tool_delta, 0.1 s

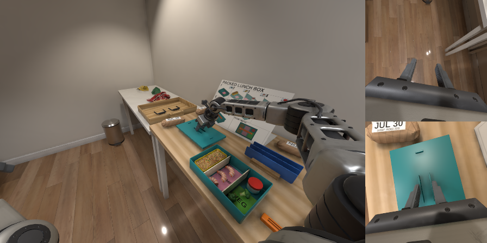R 101 386 602, -28 86 42, 83 0 55, 31. L -520 284 224, -16 84 52, 96 0 30, 49. Base. Camera 1293, 0 49 87, 100 0 0

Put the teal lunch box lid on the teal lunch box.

R522494461501500499469 L500500499500500500500 B500500500
